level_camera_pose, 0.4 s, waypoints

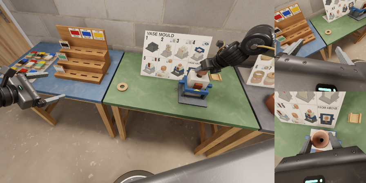R 359 460 532, -8 84 54, 99 0 15, 55. L -336 373 334, 45 51 73, 66 36 -66, 110. Base. Camera 650, 0 77 63, 100 0 0
R590615383492584554599500515055 L416593334545551573566536434110 B500500500

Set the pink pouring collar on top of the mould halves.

R590617383492584554599500515045 L416593333
